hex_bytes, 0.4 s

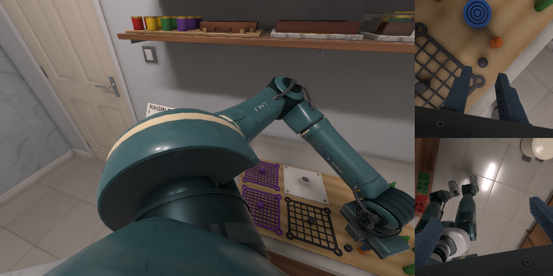R 317 108 -326, 0 100 0, 22 0 -98, 110. L 419 489 172, 33 94 6, 19 0 -98, 31. Base. Head 77 38. Camera 585, 0 62 79, 100 0 0

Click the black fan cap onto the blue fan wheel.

8008008008008008000008098038A6800800800B7C800800800800800
